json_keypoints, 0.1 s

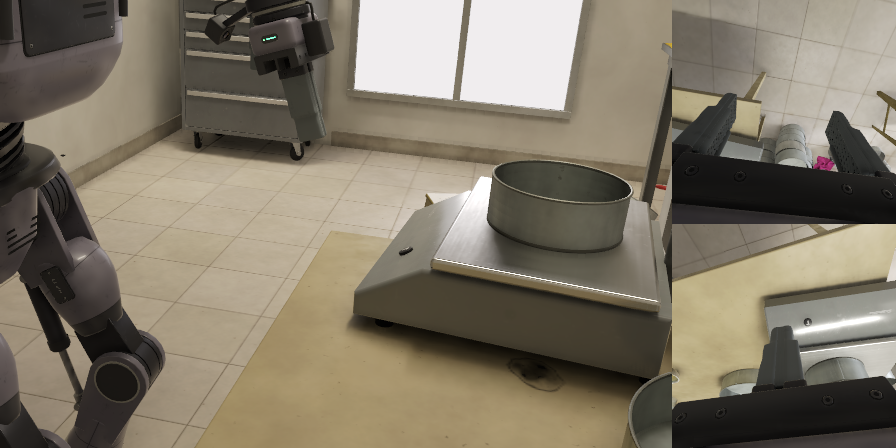R 505 -117 210, 31 -3 -95, 8 100 -1, 0. L 378 141 243, 0 0 -100, 0 100 0, 94. Camera 703 -915 424, -18 91 -37, 97 22 6
{"right": {"points": [468.1, -113.6, 324.1, 504.7, -127.3, 210.2, 506.3, -107.4, 210.0]}, "left": {"points": [378.0, 140.9, 362.6, 378.0, 197.9, 242.6, 378.1, 83.9, 242.6]}}

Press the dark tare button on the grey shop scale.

{"right": {"points": [490.0, -83.6, 292.0, 538.0, -99.2, 182.7, 540.0, -79.2, 182.6]}, "left": {"points": [378.2, 141.1, 362.5, 378.2, 198.0, 242.4, 378.2, 84.0, 242.5]}}
